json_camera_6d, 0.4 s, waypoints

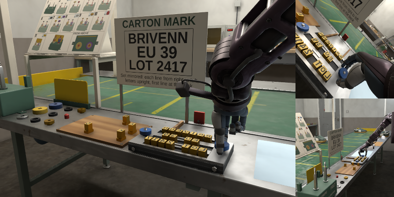R 151 94 488, 1 97 24, 33 -23 92, 33, tips 13 16 104, 20 62 105, 6 62 106, -8 33 55, -18 33 50. Base. Camera 242, -1 -97 -24
{"arm": {"position": [0.151, 0.094, 0.488], "rotation": [-0.943, -0.067, 0.326, 0.333, -0.227, 0.915], "gripper": 0.033, "thumb": [0.013, 0.016, 0.104], "index": [0.020, 0.062, 0.105], "middle": [0.006, 0.062, 0.106], "ring": [-0.008, 0.033, 0.055], "little": [-0.018, 0.033, 0.050]}, "base": [0.000, 0.000, 0.000]}

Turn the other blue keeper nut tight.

{"arm": {"position": [0.154, 0.093, 0.489], "rotation": [-0.998, 0.024, -0.055, -0.060, -0.246, 0.967], "gripper": 0.033, "thumb": [0.013, 0.016, 0.104], "index": [0.020, 0.062, 0.105], "middle": [0.006, 0.062, 0.106], "ring": [-0.008, 0.034, 0.055], "little": [-0.017, 0.033, 0.050]}, "base": [0.000, 0.000, 0.000]}
